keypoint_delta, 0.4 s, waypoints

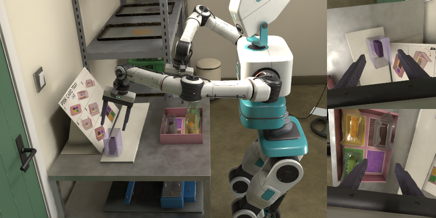R -10 842 1708, -21 98 1, -97 -21 9, 72. L -278 846 1507, -30 95 3, -95 -30 10, 84. Base. Camera 1003, -3 46 89, 100 7 0

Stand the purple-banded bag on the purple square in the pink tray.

R518494643501499502501500502 L487508507497498500496500500 B500500500
